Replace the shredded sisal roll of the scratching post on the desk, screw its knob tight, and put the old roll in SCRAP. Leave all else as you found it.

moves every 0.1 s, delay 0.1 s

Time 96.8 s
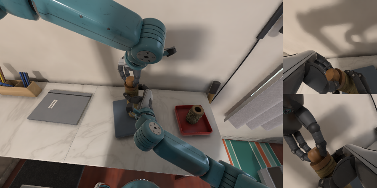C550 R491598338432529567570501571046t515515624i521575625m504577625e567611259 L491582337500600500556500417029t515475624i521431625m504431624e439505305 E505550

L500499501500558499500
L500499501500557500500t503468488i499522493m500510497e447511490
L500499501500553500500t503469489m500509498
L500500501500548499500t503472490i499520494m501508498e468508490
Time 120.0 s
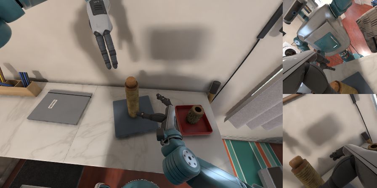C550 R509597319432529567570501571096t516488623i521604625m504606626e587611245 L474555338500600500462500592096t515512623i521394624m504394625e425520309 E505550

hold
hold
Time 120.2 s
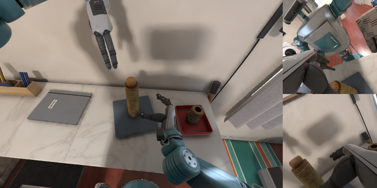C550 R509597319432529567570501571096t516488623i521604625m504606626e587611244 L473555338500600500462500592096t515512623i521394624m504394625e425520309 E505550

hold
hold
hold
hold
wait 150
done
